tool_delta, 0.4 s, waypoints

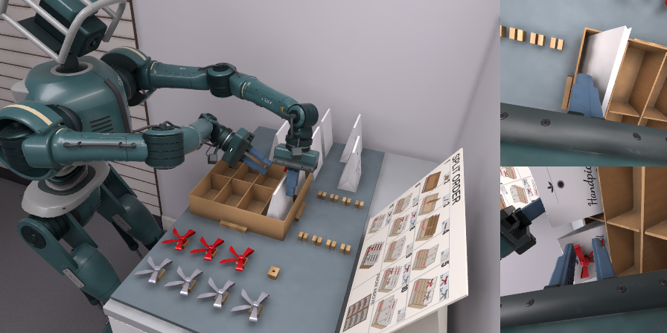R 51 640 961, 83 44 -35, -40 90 18, 24. L 117 652 861, -10 97 -24, -92 0 39, 0. Base. Camera 778, 1 55 83, 100 -1 0

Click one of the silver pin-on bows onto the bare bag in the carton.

R607493504449501500500 L508500502500500500501 B500500500
